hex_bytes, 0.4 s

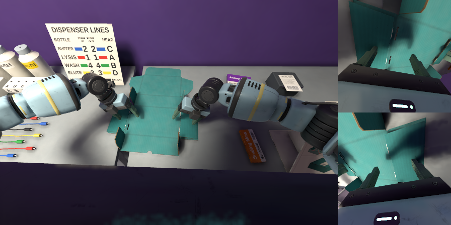R 69 554 342, -36 93 3, 93 36 -8, 89. L -192 556 363, 35 94 -4, 93 -35 -8, 89. Base. Head 2 56. Camera 591, 0 83 56, 100 0 0

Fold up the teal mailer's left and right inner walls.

7FE6F860A5C38027F80A080886F5A8A358187F90A2800800800800800
